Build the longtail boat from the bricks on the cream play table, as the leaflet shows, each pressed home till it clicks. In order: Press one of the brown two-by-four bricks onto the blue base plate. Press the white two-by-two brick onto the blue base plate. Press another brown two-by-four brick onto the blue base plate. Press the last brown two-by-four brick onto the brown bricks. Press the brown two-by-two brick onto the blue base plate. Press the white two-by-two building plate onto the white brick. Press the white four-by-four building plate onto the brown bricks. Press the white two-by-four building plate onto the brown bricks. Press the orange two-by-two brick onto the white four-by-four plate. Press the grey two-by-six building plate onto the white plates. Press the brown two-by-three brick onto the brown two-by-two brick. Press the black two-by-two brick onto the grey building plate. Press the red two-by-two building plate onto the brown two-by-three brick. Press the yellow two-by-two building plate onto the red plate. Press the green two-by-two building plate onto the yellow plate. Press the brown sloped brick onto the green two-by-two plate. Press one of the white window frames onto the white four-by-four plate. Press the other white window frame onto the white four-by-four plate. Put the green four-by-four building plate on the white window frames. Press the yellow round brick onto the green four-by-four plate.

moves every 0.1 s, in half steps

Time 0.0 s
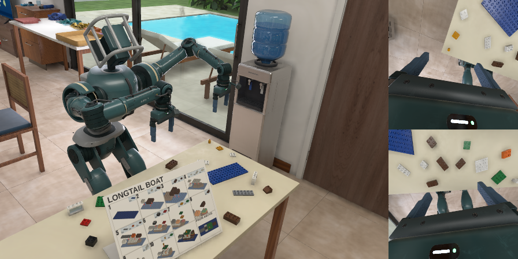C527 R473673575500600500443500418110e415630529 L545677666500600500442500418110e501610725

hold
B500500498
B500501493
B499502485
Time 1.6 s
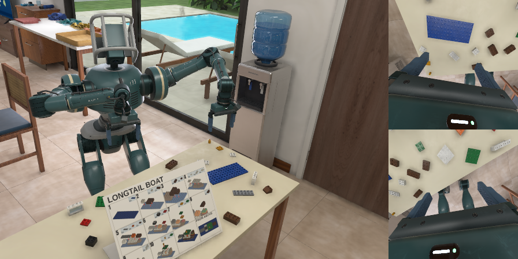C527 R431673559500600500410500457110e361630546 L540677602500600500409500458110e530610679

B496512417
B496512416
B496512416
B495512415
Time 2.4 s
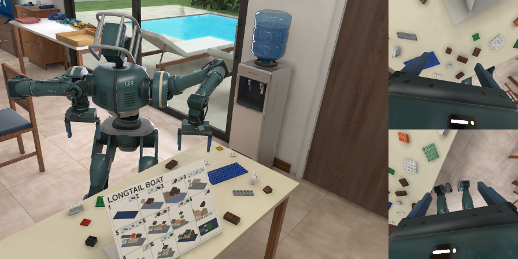C527 R389673565500600500400500505110e321630587 L505677551500600500400500506110e533610623

B496510429
B497509432
B497509438
B497508443
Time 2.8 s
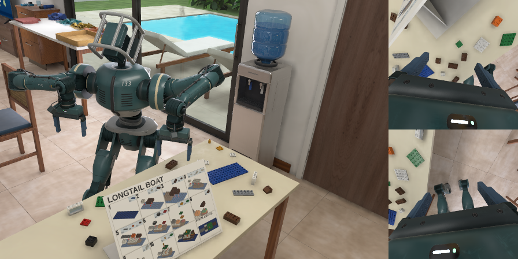C527 R374673573500600500403500525110e312630609 L485677537500600500403500526110e526610601

B497507449
B497506456
B498505463
B498504470
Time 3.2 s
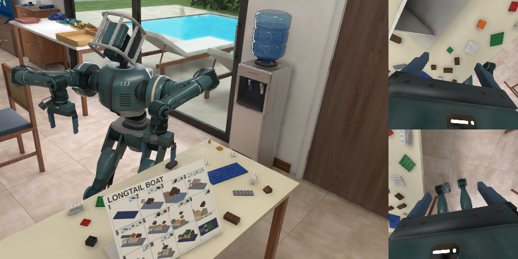C527 R365673579500600500407500537110e308630624 L471677530500600500407500538110e519610588

B499503477
B499502485
B500501493
hold
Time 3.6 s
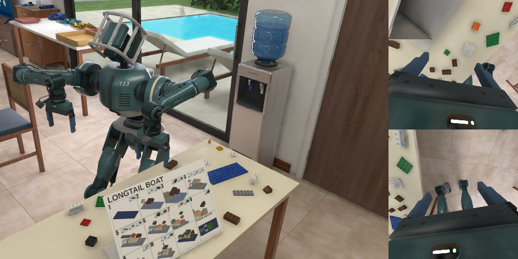C527 R363673581500600500409500540110e307630630 L466677528500600500409500541110e516610583

hold
hold
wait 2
L504498500500498500500
L510496502
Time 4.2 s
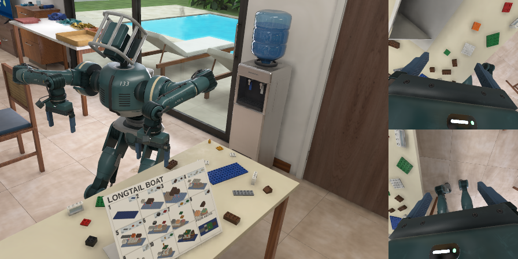C527 R363673581500600500409500540110e307630630 L467676528500600500408500540110e517610583

L516496503500496500500
L522496507500492500500e515500516
L528494509500490500500e517498519
L532492511500490500500e521500521
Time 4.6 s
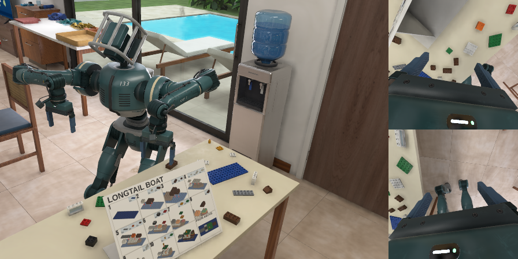C527 R363673581500600500409500540110e307630630 L472675529499600500406500535110e520611586

L534492513500490500500e523504523
L536494515500488500500e527508527
L539494517500486502500e529512529
L537496521500486504500e531514531
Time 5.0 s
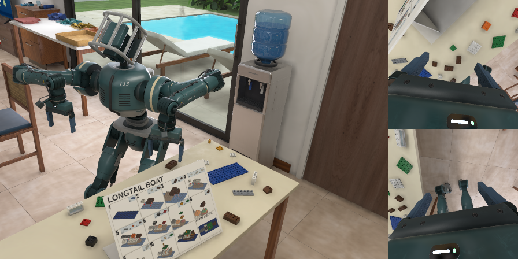C527 R363673581500600500409500540110e307630630 L480674533498600499403498526110e526612592

L535500525502486504500e531518531
L533504525504486504500e531524529
L529508527504486506500e529526529
L523512529504486506500e529532527
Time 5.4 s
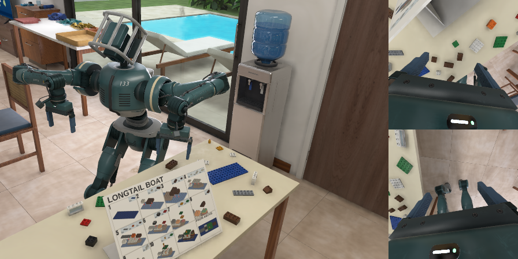C527 R363673581500600500409500540110e307630630 L487675538494600501401494516110e533617598

L517514531506488508500e529538525
L509516530506492508500e525542519
L501518530506494508500e523546515
L493518530506496508500e518548509
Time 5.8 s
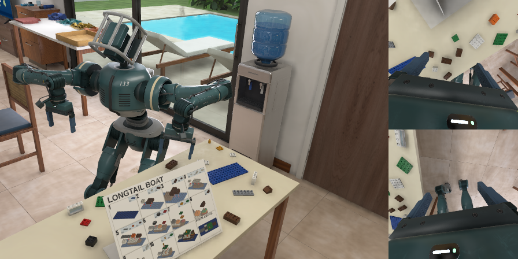C527 R363673581500600500409500540110e307630630 L488678545488599504401487509110e538627603

L483518529506498508500e514548504
L477518525506500508500e510548498
L471516523506502508500e508550494
L465514523506506506500e501550484
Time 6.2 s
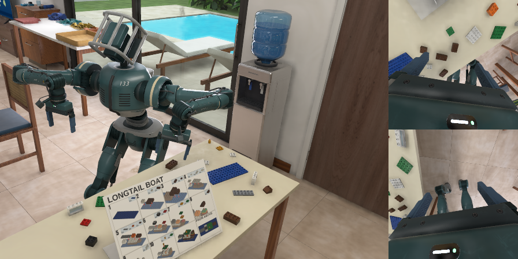C527 R363673581500600500409500540110e307630630 L483682550482598509402481509110e541637603

L461512521504508504500e497542480
L459508519502510504500e495536476
L457502517502512502500
L457500517500512500500
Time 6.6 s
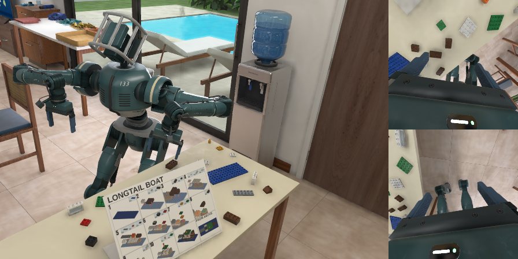C527 R363673581500600500409500540110e307630630 L474683554481597512404479517110e539645598

L458498515500512498500e483524469
Re500496502 L460494513498514496500e483514467
L462492513496514494500e481508465
Re500500502 L464490513494514492500e479502467
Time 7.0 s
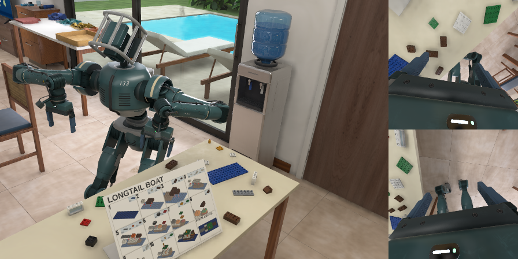C527 R363673581500600500409500540110e307629630 L466682557486598511405483526110e535649591

L468488511494512492500e481500469
L474488509494512494500e483496473
Re500500500 L478490509494510492500e483492477
L482490507492508492500e483490477
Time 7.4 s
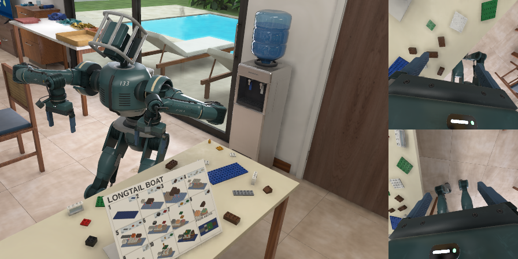C527 R363674581500600500409500540110e307629630 L460680559492599507407490534110e531648585

Re500502500 L484488505492508492500e485488480
L488488504494508492500e483486483
L490490504494506494500e488490486
L492492504496504494500e490492488
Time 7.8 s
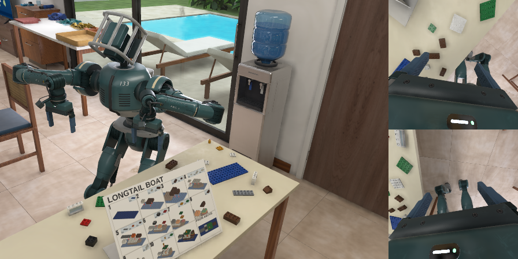C527 R363673581500600500409500540110e307629630 L458678560497600502408497539110e528646581

L496494502496504494500e490490490
L496496502
L498498502498502498500
hold
